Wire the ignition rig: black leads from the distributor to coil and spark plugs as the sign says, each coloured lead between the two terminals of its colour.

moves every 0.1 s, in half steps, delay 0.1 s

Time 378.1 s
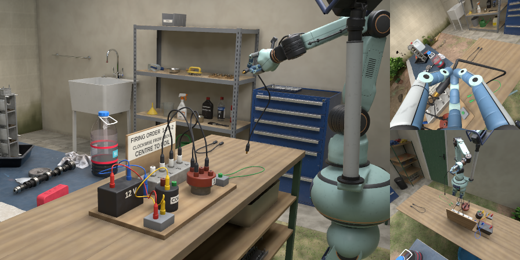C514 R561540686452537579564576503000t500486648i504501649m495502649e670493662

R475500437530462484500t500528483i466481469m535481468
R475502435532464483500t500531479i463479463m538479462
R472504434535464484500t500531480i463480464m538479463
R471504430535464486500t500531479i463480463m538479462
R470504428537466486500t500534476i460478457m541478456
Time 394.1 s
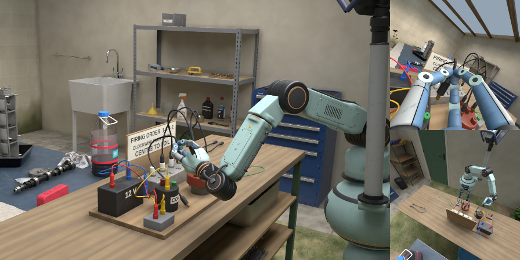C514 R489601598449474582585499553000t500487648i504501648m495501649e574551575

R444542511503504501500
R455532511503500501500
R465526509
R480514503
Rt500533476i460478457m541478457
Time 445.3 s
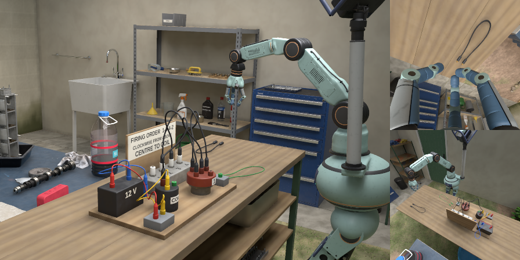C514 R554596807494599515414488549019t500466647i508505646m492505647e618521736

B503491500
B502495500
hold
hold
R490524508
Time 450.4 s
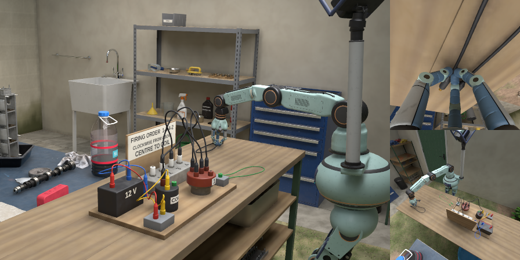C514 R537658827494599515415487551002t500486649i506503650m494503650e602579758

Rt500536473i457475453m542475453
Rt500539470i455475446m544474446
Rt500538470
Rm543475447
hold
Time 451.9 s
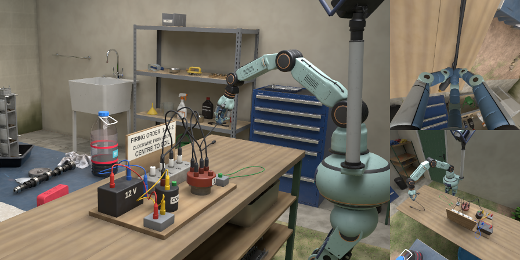C514 R539622818469593519439465571000t500488648i506502649m496501648e612535749

R512426465500536534500
R512426465501536536500
R510432466500536534500
R510434466502536533500
R512434463503536535500
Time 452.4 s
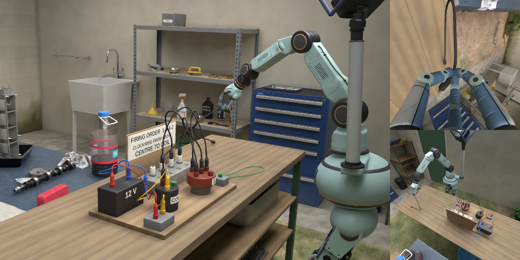C514 R541601809449579535482450585000t500488648i506502649m496501648e625513734

R512434459503536535500
R513442461503532531500
R510456466504526526500
R507464469502520523500
R507464467500520523500
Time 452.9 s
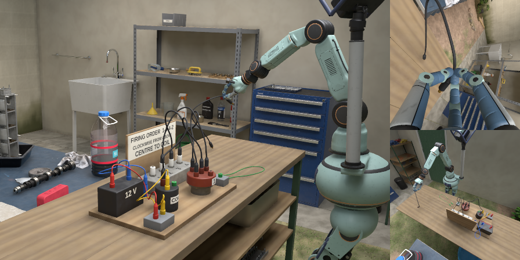C514 R544586799441560554522448582000t500488648i506502649m497501648e635501719

R511456455503526529500
R513448439503530535500
R517448427503532540500
R518452420503532540500
R519454411503530540500
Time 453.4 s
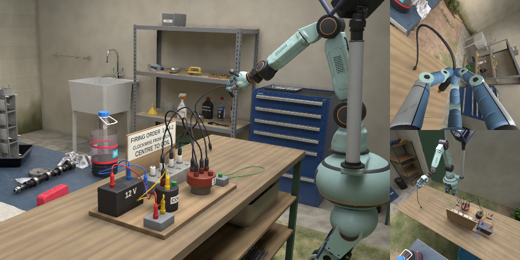C514 R548572784442540571558460571000t500488648i506502649m497501648e643495707

R521460404502528538500
R522466397502526538500
R524470390501524536500
R521474389502518532500
R520476391503514529500
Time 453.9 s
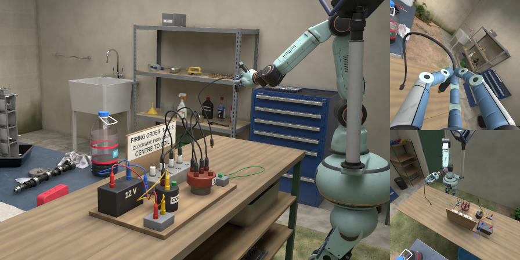C514 R554562756450520584583484553000t500488648i506502649m497501648e650493698

R519478400503510525500
R516480414503506518500
R511486435502504512500
R508490454501502508500
R501494476
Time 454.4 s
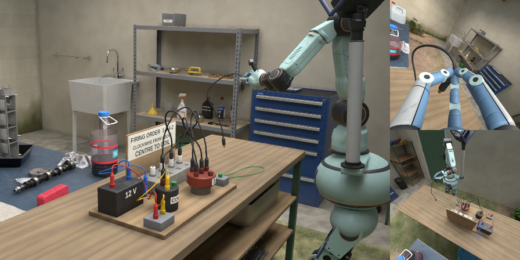C514 R560556734454510588588499547000t500488648i506502649m497501648e651492694

R499498492501500502500
hold
hold
hold
hold
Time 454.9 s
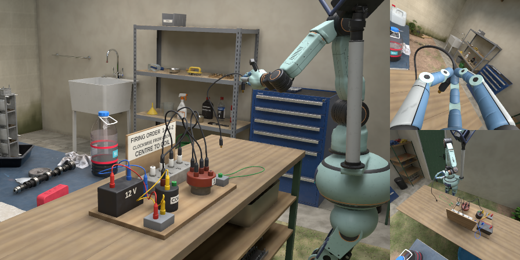C514 R560556732454509588589500546000t500488648i506502649m497501648e650492694

hold
hold
hold
hold
hold
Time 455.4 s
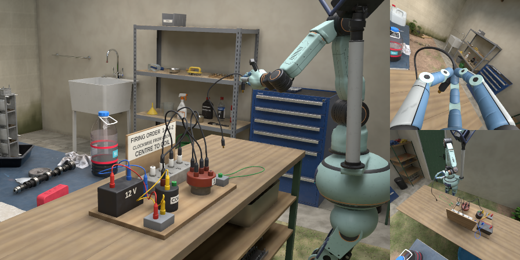C514 R560556732454509588589500546000t500488648i506502649m497501648e650492694

hold
hold
hold
hold
hold
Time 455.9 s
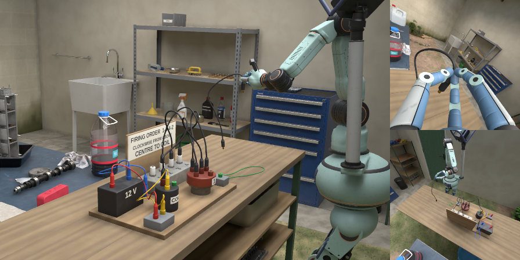C514 R560556732454509588589500547000t500488648i506502649m497501648e650492694

hold
hold
hold
hold
hold
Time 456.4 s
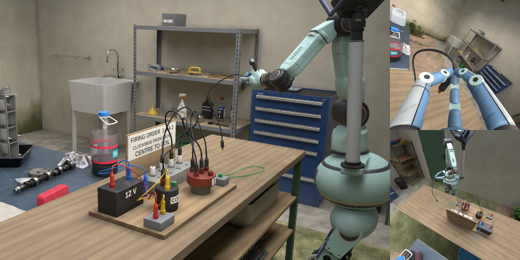C514 R560556732454509588589500547000t500488648i506502649m497501648e650492694

hold
hold
hold
hold
hold
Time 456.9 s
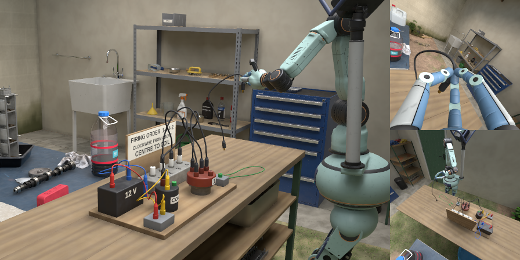C514 R560556732454509588589500547000t500488648i506502649m497501648e650492694

hold
hold
hold
hold
hold
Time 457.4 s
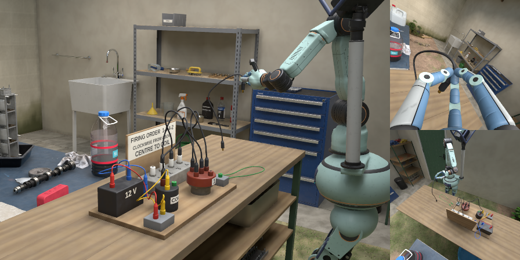C514 R560556732454509588589500547000t500488648i506502649m497501648e650492694

hold
hold
hold
hold
hold
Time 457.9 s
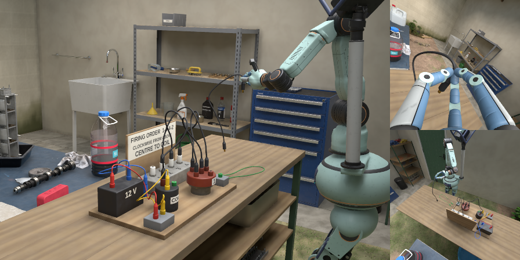C514 R560556732454509588589500547000t500488648i506502649m497501648e650492694

hold
hold
hold
hold
hold
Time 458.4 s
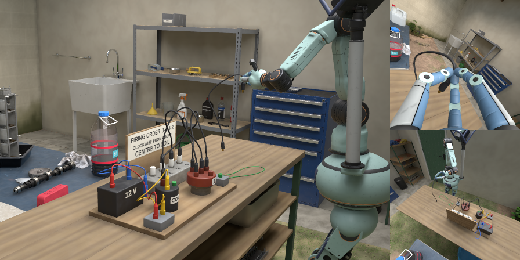C514 R560556732454509588589500547000t500488648i506502649m497501648e650492694

hold
hold
hold
hold
hold
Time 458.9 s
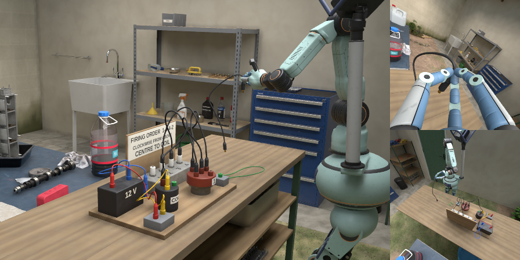C514 R560556732454509588589500547000t500488648i506502649m497501648e650492694

hold
hold
hold
hold
hold
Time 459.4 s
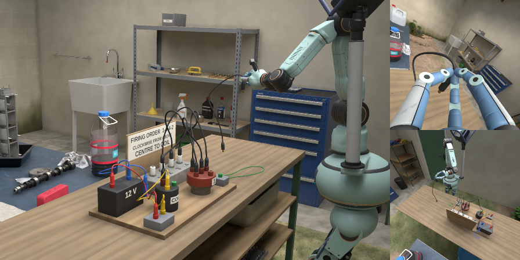C514 R560556732454509588589500547000t500488648i506502649m497501648e650492694

hold
hold
hold
hold
hold
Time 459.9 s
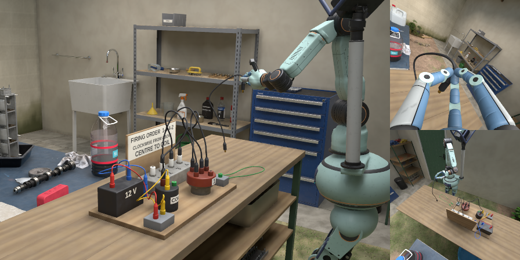C514 R560556732454509588589500547000t500488648i506502649m497501648e650492694

hold
hold
hold
hold
hold
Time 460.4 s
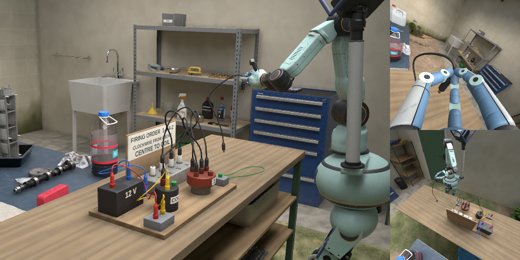C514 R560556732454509588589500547000t500488648i506502649m497501648e650492694

hold
R508492476501500502500
R517484449
R522478425503498501500
R525474411504496500500
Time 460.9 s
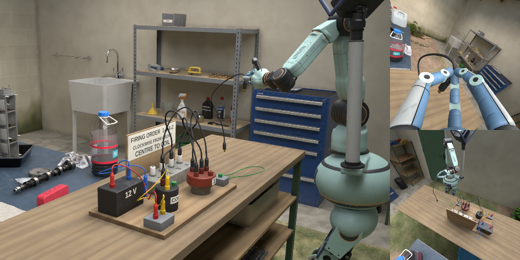C514 R562554724453508588588500547000t500488648i506502649m497501648e652492693

R525474404503494501500
R521474406503492501500
R519474405503490501500
R514476402503484501500
R505480402504478500500
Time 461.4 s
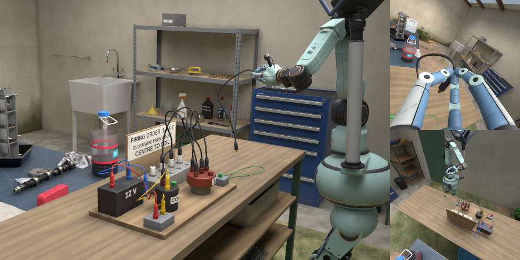C514 R568547698446506584584499554000t500488648i506502649m497501648e654492691

R498480402504472500500
R492484402503466501500
R485486401503462501500
R477488402503458501500
R471490402503454503500
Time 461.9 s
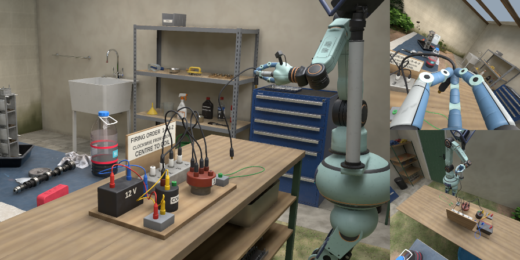C514 R565542670424503565565498576000t500488648i506502649m497501648e655492688

R466494406503452503500
R458498409501450502500
R453500411501450502500
R448504415501450502500
R443508419501452502500
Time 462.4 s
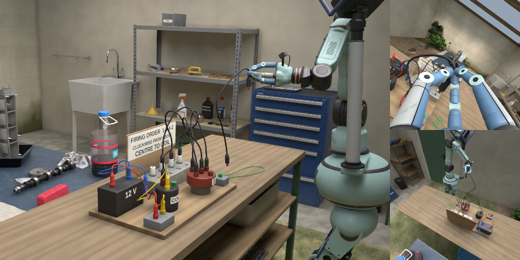C514 R554541644404500526526498596000t500488648i506502649m497501648e654492687

R437510421501454504500
R434516423501458504500
R431520426501464502500
R428524429501468502500
R427526434501472504500
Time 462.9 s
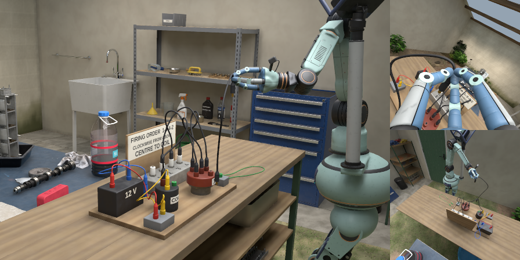C514 R536544622401498490490497599000t500488648i506502649m497501648e646494681

R423530435501476504500
R425530439501482502500
R430528448501486502500
R439526453501488502500
R451522463501490502500
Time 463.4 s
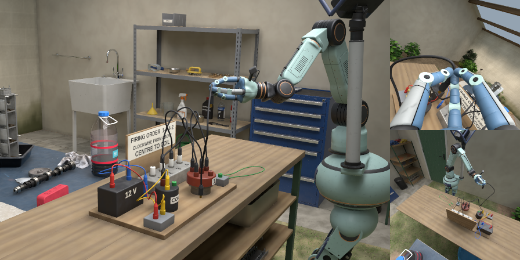C514 R517551605404495473474495596000t500488648i506502649m497501648e630502670

R465516475
R480510488498496501500
hold
hold
hold
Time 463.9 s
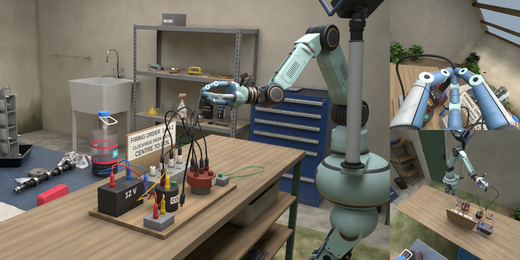C514 R511554601405494469470495595000t500488648i506502649m497501648e623507665

hold
hold
hold
hold
hold
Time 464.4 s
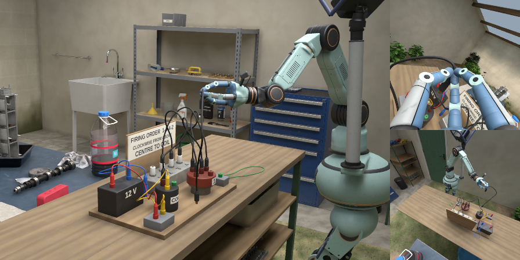C514 R511554601405494469469495595000t500488648i506502649m497501648e623507665

hold
hold
hold
hold
hold
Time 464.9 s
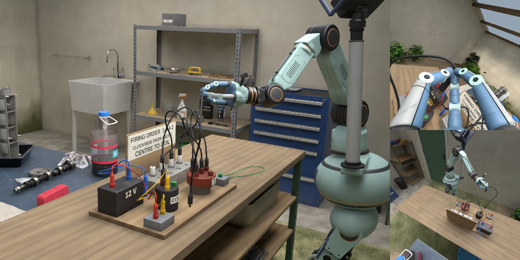C514 R511554601405494469469495595000t500488648i506502649m497501648e623507665

hold
hold
hold
hold
hold
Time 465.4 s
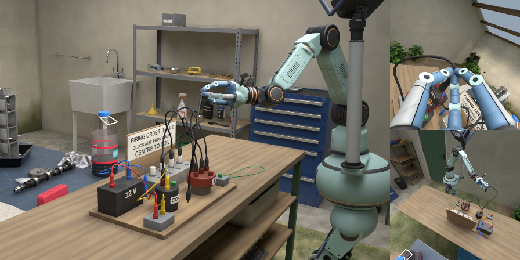C514 R511554601405494469469495595000t500488648i506502649m497501648e623507665

hold
hold
hold
hold
hold
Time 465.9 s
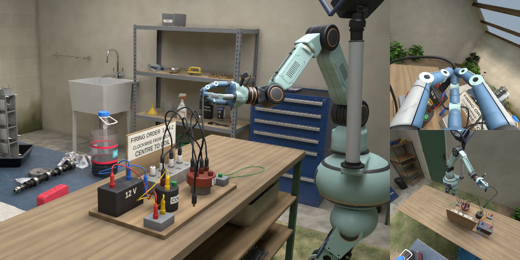C514 R511554601405494469469495595000t500488648i506502649m497501648e623507665

hold
hold
hold
hold
hold
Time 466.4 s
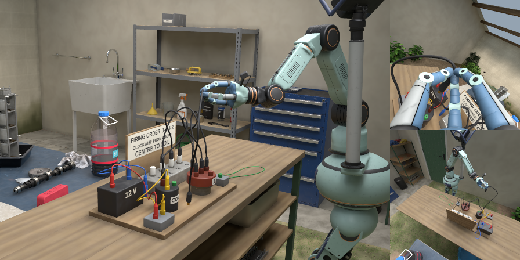C514 R511554601405494469469495595000t500488648i506502649m497501648e623507665

hold
hold
hold
hold
hold
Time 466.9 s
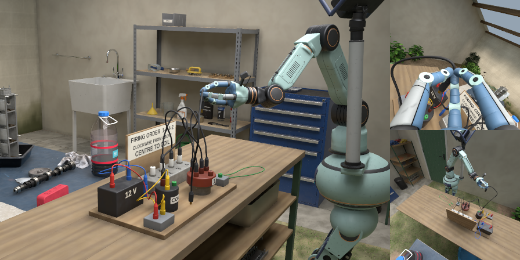C514 R511554601405494469469495595000t500488648i506502649m497501648e623507665

hold
hold
hold
hold
hold
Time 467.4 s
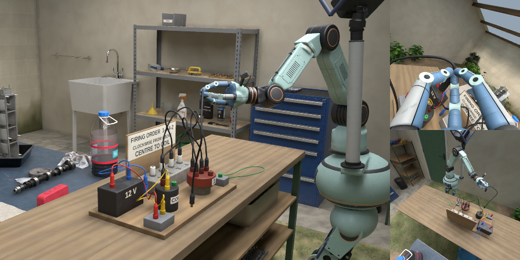C514 R511554601405494469469495595000t500488648i506502649m497501648e623507665

hold
hold
hold
hold
hold
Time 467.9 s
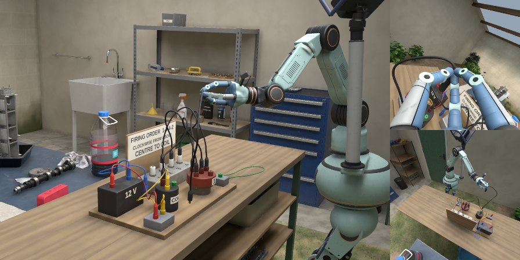C514 R511554601405494469469495595000t500488648i506502649m497501648e623507665

hold
hold
hold
hold
hold
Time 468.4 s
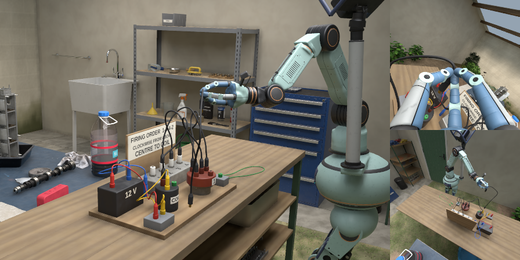C514 R511554601405494469469495595000t500488648i506502649m497501648e623507665

hold
hold
hold
hold
hold
